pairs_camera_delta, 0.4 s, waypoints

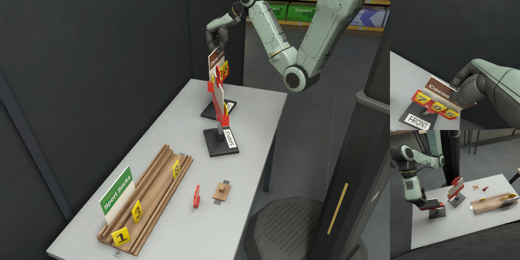R 90 -341 1283, 0 75 66, -87 -32 37, 0, tips 19 45 148, 30 62 150, 7 63 149, -14 52 67. Base. Camera 843, -6 -79 -62

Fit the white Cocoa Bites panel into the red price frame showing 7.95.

position x=+3 y=+4 z=+8 rotation rx=-1.1 ry=-0.6 rz=+0.9 thumb thumb_x=+2 thumb_y=+19 thumb_z=-7 index index_x=-2 index_y=-11 index_z=-5 middle middle_x=+0 middle_y=-7 middle_z=-3 ring ring_x=+0 ring_y=+0 ring_z=+0 | base forward=+0 left=+0 turn_left=+0.0
